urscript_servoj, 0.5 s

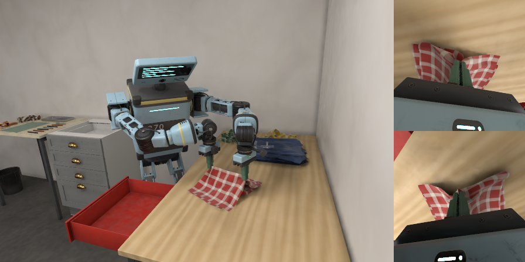R joints 95 -13 -76 70 67 -100 56, 449 142 914, 0 0 -100, -38 93 0, 2. L joints 110 27 -94 61 90 -84 -124, 637 230 917, 1 0 -100, 38 -92 0, 3. Torso joints 439. Base. Camera 1502 -316 1448, -90 34 -29, 36 93 -5
servoj([1.6545, -0.2216, -1.3286, 1.2163, 1.1641, -1.7418, 0.9745]) # right
rq_move(250) # right
servoj([1.9217, 0.4656, -1.6390, 1.0563, 1.5671, -1.4612, -2.1562]) # left
rq_move(247) # left
set_torso([0.439])
set_base([0.000, 0.000, 0.0000])

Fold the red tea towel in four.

servoj([1.8363, -0.2114, -1.3659, 1.2363, 1.3616, -1.7436, 1.0255]) # right
rq_move(244) # right
servoj([2.0306, 0.4734, -1.6427, 1.0680, 1.6356, -1.5476, -2.1568]) # left
rq_move(242) # left
set_torso([0.438])
set_base([0.000, 0.000, 0.0003])
